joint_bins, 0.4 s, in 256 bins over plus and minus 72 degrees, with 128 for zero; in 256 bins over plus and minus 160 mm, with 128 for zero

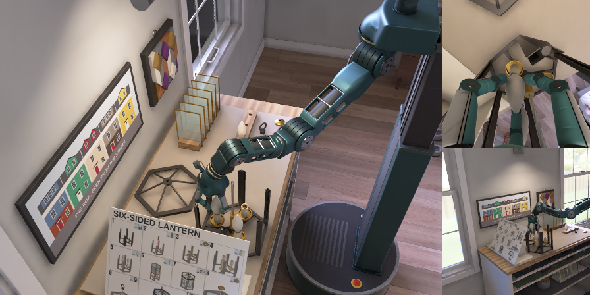R joints -51 54 60 -16 -80 -153, 475 456 971, -6 -1 -100, -92 -39 6, 35, tips 0 -27 153, 21 12 153, -22 13 152. Torso joints 672. Base. Camera 174 1265 2116, 23 -66 -71, -95 -30 -3

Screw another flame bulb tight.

129 126 131 137 130 115 62 128 128 128 129 129 128 128 128 128 128 128 128 128
